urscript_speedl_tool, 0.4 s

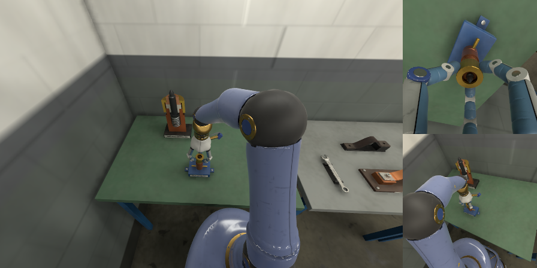R -8 606 414, -6 100 -3, -11 -4 -99, 34, tips 0 -25 146, 21 12 146, -22 13 146. Base. Camera 724, 0 73 68, 100 0 0

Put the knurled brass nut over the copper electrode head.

speedl(in_tool([-0.002, 0.003, 0.010, 0.00, 0.02, 0.00]), a=5)
rq_move(221)
set_thumb([0.000, 0.000, 0.000])
set_index([0.000, 0.000, 0.000])
set_middle([0.000, 0.000, 0.000])
set_base([0.000, 0.000, 0.000])
